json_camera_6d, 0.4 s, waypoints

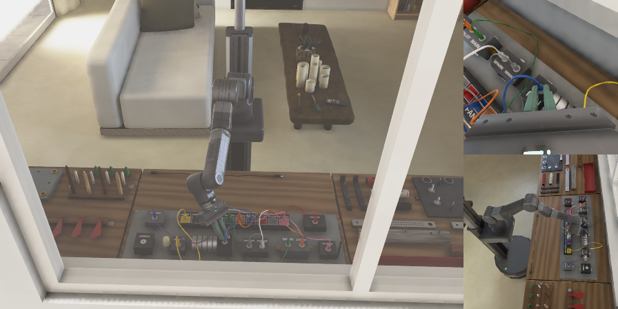R -33 307 1739, 39 90 19, -72 43 -54, 11. Base. Camera 1422, 0 -78 -63
{"arm": {"position": [-0.033, 0.307, 1.739], "rotation": [0.568, -0.073, -0.820, -0.724, 0.429, -0.540], "gripper": 0.011}, "base": [0.000, 0.000, 0.000]}

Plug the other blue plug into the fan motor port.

{"arm": {"position": [-0.033, 0.313, 1.744], "rotation": [0.569, -0.068, -0.820, -0.724, 0.431, -0.538], "gripper": 0.000}, "base": [0.000, 0.000, 0.000]}
